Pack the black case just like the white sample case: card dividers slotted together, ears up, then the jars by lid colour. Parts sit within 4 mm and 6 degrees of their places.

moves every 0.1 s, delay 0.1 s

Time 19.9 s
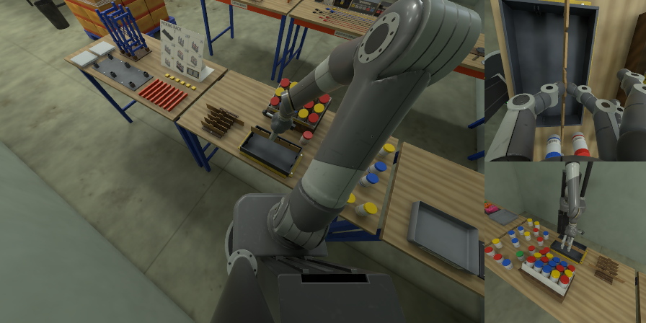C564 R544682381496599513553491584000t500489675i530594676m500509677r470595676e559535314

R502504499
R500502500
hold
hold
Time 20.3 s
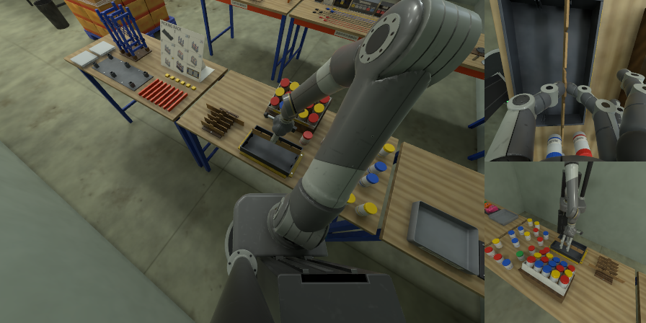C564 R545684380496599513553491584000t500489675i530594676m500509677r470595676e559535314

R502500501
R503500502
R503500503
R502500503
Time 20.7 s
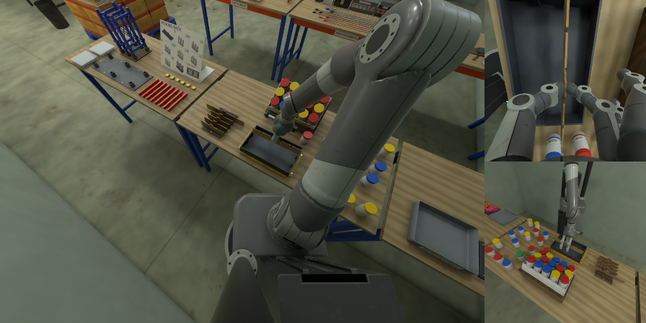C564 R546684381496599513553491584000t500489675i530594676m500509677r470595676e560535314

R501502502
R499504501
R498505501501500500500
R498507501
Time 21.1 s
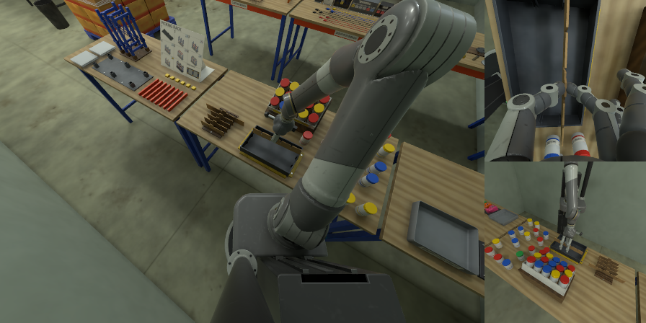C564 R546685382496599513553491584000t500489675i530594676m500509677r470595676e560536315

R497509501
R497509502
R499507501
R500507500501500501500
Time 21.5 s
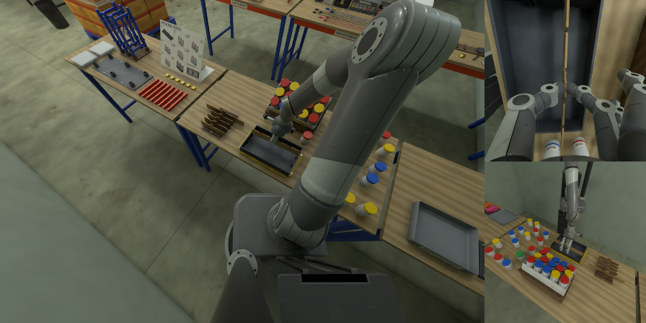C564 R545689382496599513553491584000t500489675i530594676m500509677r470595676e559538318

R501508499502500502500
R502510498502500502500
R502512499
R501513500500500501500
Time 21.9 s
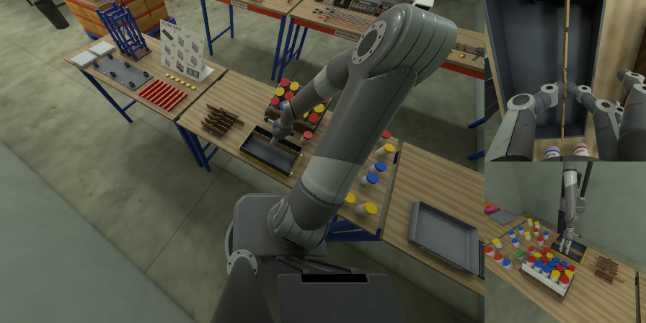C564 R546693382494599516554490584000t500489675i530594676m500509677r470595676e561540320

R500512500
R501509500
R500506499
R500503500
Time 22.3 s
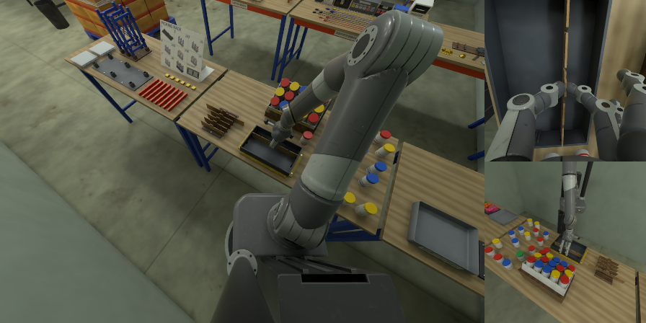C564 R546698382493599515554491584000t500489675i530594676m500509677r470595676e562543324

R500501500
hold
hold
hold
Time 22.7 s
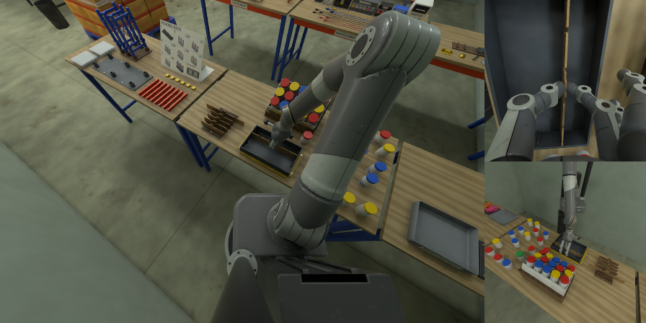C564 R546698382493599515554491584000t500489675i530594676m500509677r470595676e562543325

R500501500t500509496m500485493
Rt500499500m500499500
Rt500498500m500501500
R500500500t500497500m500502500
R499495501t500497500m500503500
R496488503t500495500i500509496m500505500r500508496
R487482511i500519490r500516491
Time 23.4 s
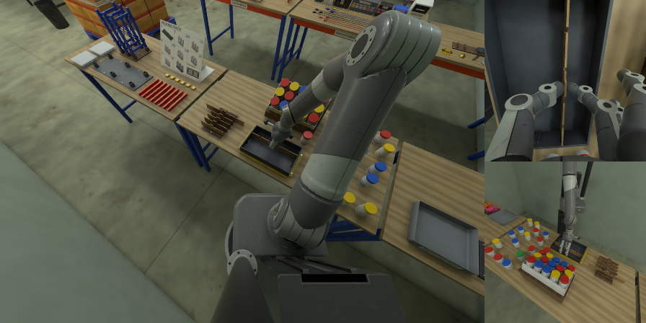C564 R546697382493599515554491584003t500486675i530594676m500512678r470595676e562543324

R476481519498500500500r500517490
R467485526i500519488r500516490
R462491531498500500500i500512491r500512492e483508515
R461495532i500509492r500510492e483513520
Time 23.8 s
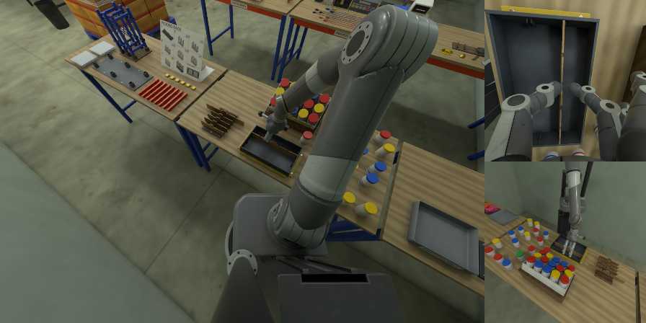C564 R536690390493599514554492584011t500482675i530614665m500516678r470613666e557541324

R460497532499500500500i500504496r500507494e481515521
R460498532499500500500i500505496e479517522
R460499533498500500500i500508493e479519522
R460500533i500505496e479521522
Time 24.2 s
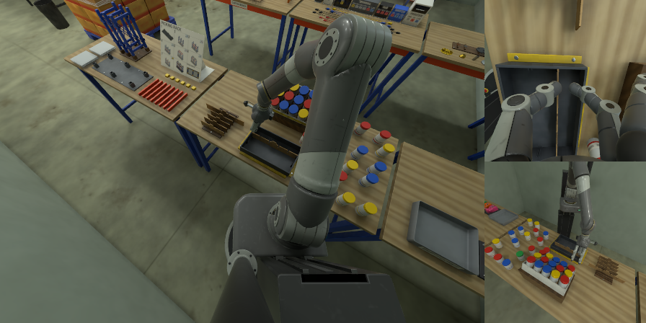C564 R518688404493599511554494584011t500482675i530620662m500516678r470624658e548548333

R460500532499500500500i500503497e478522520
R460499531499500500500e477524520
R460499532499500500500
R460499533
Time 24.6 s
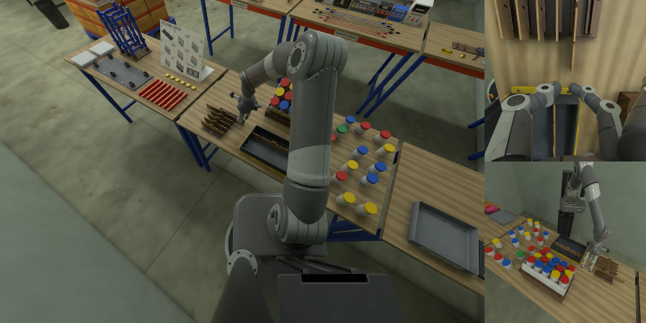C564 R500688418494599508554497584011t500482675i530624657m500516678r470624657e538558343

R460500532500499500500
R461500532500499500500
R463501531499500500500
R468503526
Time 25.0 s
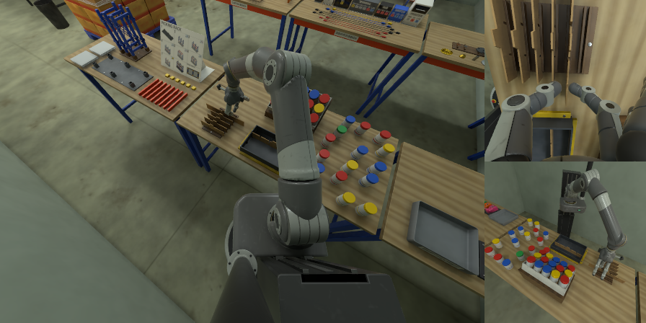C564 R482688433494600506553498585011t500482675i530625657m500516678r470624657e526573351

R474504521500500500500
R484503514500500500500
R491503508
R497503504
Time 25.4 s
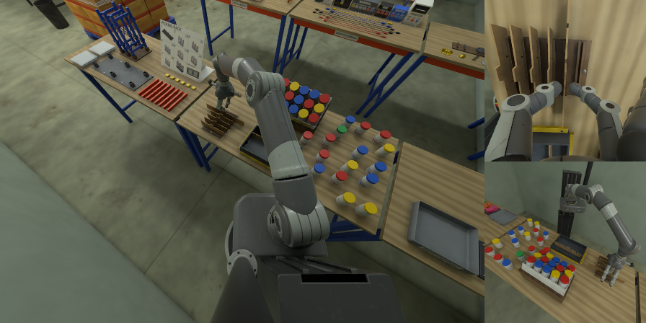C564 R471689442494600503554500584011t500482675i530625657m500516678r470624657e516589355

R499502502
hold
hold
hold
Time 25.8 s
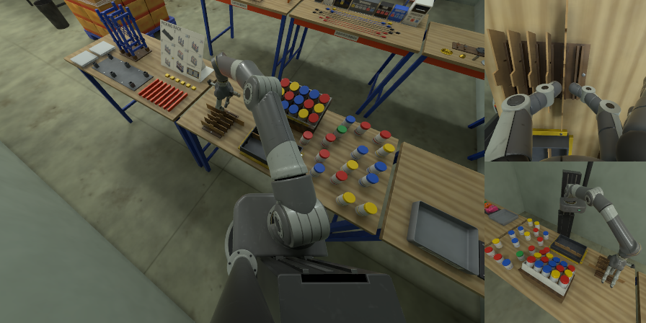C564 R469690443494600504554500584011t500482675i530625657m500516678r470624657e514591356

R500504500
R499508499
R499511499
R500511500t500503500m500496500
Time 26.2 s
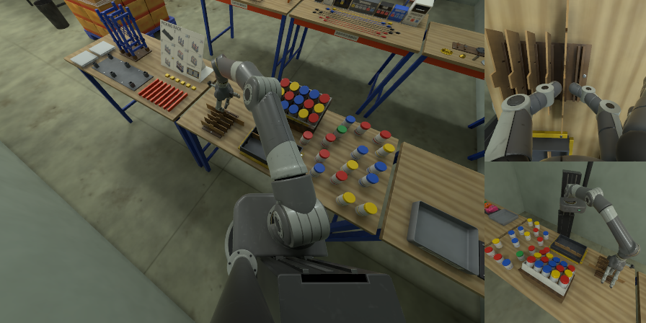C564 R469693443494600504554500584011t500482675i530625657m500516678r470624657e514592356

R500510500t500504500m500495500
R500509500m500495500
R500505500t500504501m500495500
R500501500t500504501m500495500
